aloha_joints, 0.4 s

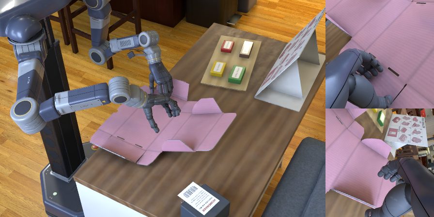R joints 49 81 -77 83 97 -60 -63, 586 -167 184, 44 -3 -90, 11 99 2, 72, tips 15 5 125, 21 90 126, 4 94 125, -13 94 121, -28 94 107. L joints 4 -1 -5 117 25 -84 -19, 395 106 19, -6 -17 -98, -89 46 -3, 49, tips 15 -15 125, 21 -79 125, 4 -79 125, -12 -79 122, -28 -82 109. Torso joints 604. Base. Camera 1186 -1169 1320, -38 63 -68, 88 48 -4
[0.075, -0.023, -0.079, 2.050, 0.428, -1.468, -0.334, 0.51, 0.015, -0.015, 0.125, 0.021, -0.079, 0.125, 0.004, -0.079, 0.125, -0.012, -0.079, 0.122, -0.028, -0.082, 0.109, 0.851, 1.408, -1.347, 1.448, 1.687, -1.045, -1.101, 0.75, 0.015, 0.005, 0.125, 0.021, 0.090, 0.126, 0.004, 0.094, 0.125, -0.013, 0.094, 0.121, -0.028, 0.094, 0.107, 0.604, 0.000, 0.000, 0.000]

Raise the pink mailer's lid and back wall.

[0.075, -0.039, -0.080, 2.009, 0.422, -1.441, -0.338, 0.57, 0.017, -0.015, 0.125, 0.021, -0.079, 0.125, 0.001, -0.090, 0.128, -0.013, -0.079, 0.122, -0.028, -0.082, 0.109, 0.794, 1.468, -1.323, 1.171, 1.879, -1.199, -0.798, 0.62, 0.015, 0.011, 0.125, 0.021, 0.084, 0.125, 0.005, 0.087, 0.125, -0.012, 0.085, 0.122, -0.027, 0.086, 0.109, 0.604, 0.000, 0.000, 0.000]
